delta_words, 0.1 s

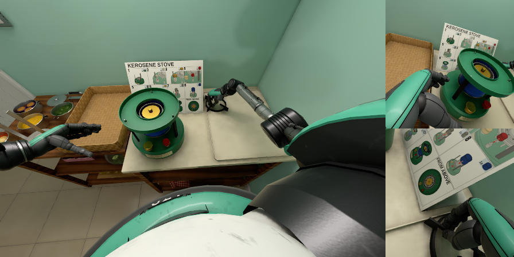R 128 589 598, 0 100 1, -73 -1 68, 0, tips 15 39 124, 24 52 125, 6 53 125, -10 43 56, -22 42 51. L -339 385 222, 80 59 13, 24 -10 -97, 96, tips 15 12 123, 21 -106 124, 4 -106 125, -13 -107 122, -28 -104 102. Base. Head -20 54. Camera 627, 1 82 57, 100 -1 0

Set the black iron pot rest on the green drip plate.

R right 4 up 20 near 13 ccw 1 tipright 1t506541474i494478489m498478487r500500500l501499501 L near 1 B500500500
